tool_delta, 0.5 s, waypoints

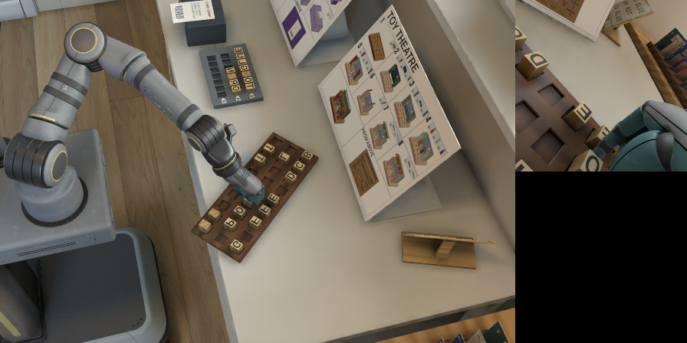R 20 1221 713, 0 100 0, 84 0 -54, 9, tips 13 23 105, 13 53 105, 6 36 58. Base. Camera 1255, 3 84 54, 100 -3 0

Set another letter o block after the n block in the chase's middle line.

R535471467497498489491t501512497i502489496m500501496 B500500500
